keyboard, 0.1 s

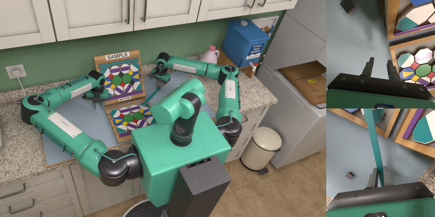R 99 1120 1215, 0 100 0, -85 0 53, 15. L -238 1127 1022, 1 100 0, 100 -1 -2, 37. Base. Camera 1207, 8 73 68, 99 -11 0

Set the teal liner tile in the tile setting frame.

R> a22 r1 s17 e5 x7 L> a15 f1 w11 e7
